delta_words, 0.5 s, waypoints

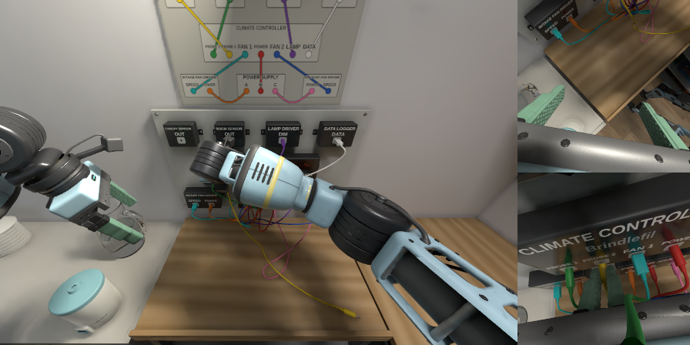R -98 336 453, 0 74 67, 100 0 0, 10. L -268 278 250, 30 93 22, 58 0 -81, 110. Base. Head 0 34. Camera 580, 0 55 83, 100 0 0

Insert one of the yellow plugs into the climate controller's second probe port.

R right 1 down 1 away 11 tipaway 1 close 10 L down 1 away 2 tipaway 0 B500500500 E500500
